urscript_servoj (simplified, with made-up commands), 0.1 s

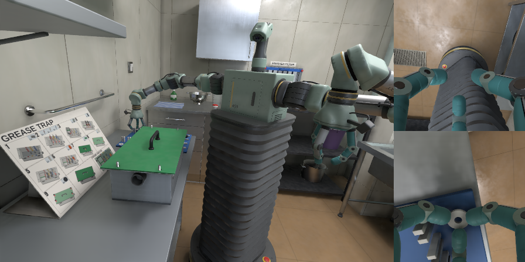R joints 75 87 -107 59 -94 74 -52, 282 -739 20, 0 0 -100, -100 0 0, 20, tips 0 -19 132, 15 8 132, -15 8 132. L joints 109 87 -84 131 -125 138 -15, 287 407 275, 0 0 -100, 99 -17 0, 34, tips 0 25 147, 21 -13 146, -22 -13 147. Torso joints 433. Base. Camera 881 532 492, -65 -69 -32, -75 66 7
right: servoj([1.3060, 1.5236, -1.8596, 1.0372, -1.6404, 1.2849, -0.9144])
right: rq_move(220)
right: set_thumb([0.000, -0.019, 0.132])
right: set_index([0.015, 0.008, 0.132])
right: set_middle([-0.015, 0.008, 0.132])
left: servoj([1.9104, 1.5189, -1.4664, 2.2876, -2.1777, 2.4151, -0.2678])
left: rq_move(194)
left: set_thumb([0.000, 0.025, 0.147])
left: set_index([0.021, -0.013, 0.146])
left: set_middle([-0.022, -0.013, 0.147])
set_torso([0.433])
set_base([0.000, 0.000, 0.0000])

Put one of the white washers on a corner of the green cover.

right: servoj([1.3375, 1.5432, -1.8381, 1.0609, -1.6959, 1.3354, -0.9142])
right: rq_move(246)
right: set_thumb([0.000, -0.017, 0.131])
right: set_index([0.011, 0.006, 0.130])
right: set_middle([-0.011, 0.006, 0.130])
left: set_thumb([0.000, 0.026, 0.146])
left: set_index([0.022, -0.013, 0.147])
left: set_middle([-0.022, -0.013, 0.146])
set_base([0.000, 0.000, 0.0001])
